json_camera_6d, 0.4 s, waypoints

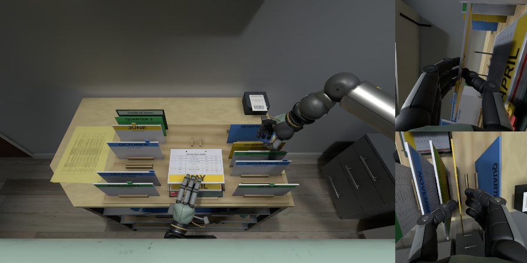R 266 33 730, -29 45 84, 4 -88 48, 16, tips 0 -18 145, 23 16 147, 0 16 147, -23 16 146. L -16 184 693, 29 -87 39, 6 42 90, 0, tips 0 8 144, 23 -7 146, 0 -7 146, -23 -7 146. Base. Head 0 55. Camera 794, 0 -57 -82
{"right": {"position": [0.266, 0.033, 0.730], "rotation": [-0.956, -0.171, -0.238, 0.038, -0.876, 0.481], "gripper": 0.016, "thumb": [0.000, -0.018, 0.145], "index": [0.023, 0.016, 0.147], "middle": [0.000, 0.016, 0.147], "ring": [-0.023, 0.016, 0.146]}, "left": {"position": [-0.016, 0.184, 0.693], "rotation": [0.955, 0.240, -0.174, 0.059, 0.422, 0.905], "gripper": 0.000, "thumb": [0.000, 0.008, 0.144], "index": [0.023, -0.007, 0.146], "middle": [0.000, -0.007, 0.146], "ring": [-0.023, -0.007, 0.146]}, "base": [0.000, 0.000, 0.000], "head": [0.001, 0.959]}

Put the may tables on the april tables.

{"right": {"position": [0.266, 0.033, 0.730], "rotation": [-0.956, -0.171, -0.237, 0.038, -0.876, 0.481], "gripper": 0.016, "thumb": [0.000, -0.018, 0.145], "index": [0.023, 0.016, 0.147], "middle": [0.000, 0.016, 0.147], "ring": [-0.023, 0.017, 0.147]}, "left": {"position": [-0.017, 0.188, 0.699], "rotation": [0.955, 0.243, -0.169, 0.050, 0.431, 0.901], "gripper": 0.000, "thumb": [0.000, -0.022, 0.124], "index": [0.023, 0.010, 0.138], "middle": [0.000, 0.009, 0.138], "ring": [-0.023, 0.011, 0.138]}, "base": [0.000, 0.000, 0.000], "head": [0.001, 0.959]}
